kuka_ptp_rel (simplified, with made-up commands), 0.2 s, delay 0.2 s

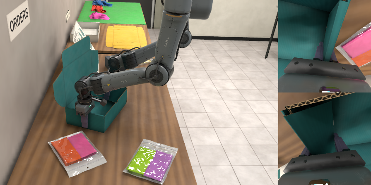R joints -13 -8 -21 84 37 -59 -3, 350 -109 45, 20 -5 -98, 23 97 0, 60. L joints 2 -1 -14 70 2 -73 -1, 410 155 27, 0 0 -100, 22 97 0, 13. Torso joints 647. Base. Camera 79 1286 863, 7 -87 -49, -99 -10 5

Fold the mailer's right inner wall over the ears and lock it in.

R: PTP_REL {A1 1.55, A2 -0.02, A3 1.59, A4 -1.50, A5 -0.92, A6 -3.18, A7 -0.44}
R: GRIP(12.1)
L: GRIP(7.9)
